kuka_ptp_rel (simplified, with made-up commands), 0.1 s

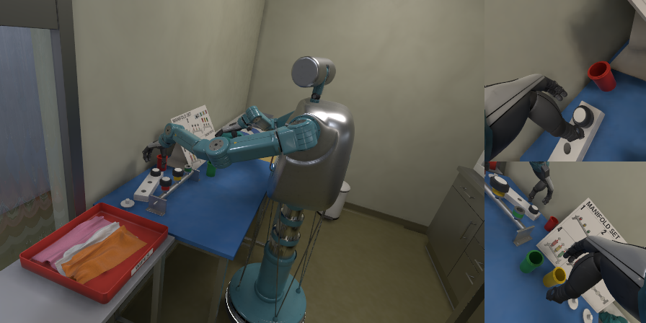R joints 46 34 -54 129 25 -95 56, 433 -114 168, 5 1 -100, 98 17 5, 75, tips 15 2 124, 21 92 125, 4 92 125. L joints 66 17 -59 53 40 -55 26, 675 161 96, 2 -1 -100, -99 14 -2, 75, tips 15 -2 125, 21 -92 125, 4 -92 126. Torso joints 382. Base. Camera 3 1214 724, 22 -88 -41, -93 -31 17

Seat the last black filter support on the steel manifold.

L: PTP_REL {A1 -0.18, A2 -0.62, A3 -0.01, A4 -1.44, A5 -0.05, A6 0.98, A7 -0.47}
L: GRIP(75.1)
